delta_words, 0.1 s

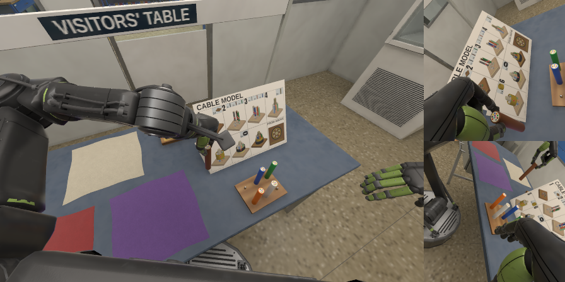R 471 403 141, 0 100 0, -98 0 18, 96, tips 15 -12 123, 21 106 124, 4 106 125, -13 107 122, -28 104 102. L -13 350 268, 0 100 0, -48 0 -88, 6, tips 15 -31 124, 15 -60 125, 7 -45 62, -10 -42 56, -22 -42 51. Base. Head 5 50. Camera 1404, 0 77 64, 100 0 0

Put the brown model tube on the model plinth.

R right 0 tipaway 0 L left 42 up 1 away 25 ccw 6 close 6t502484495i503516494m500500500r500500500l501501501 B500500500 E500500
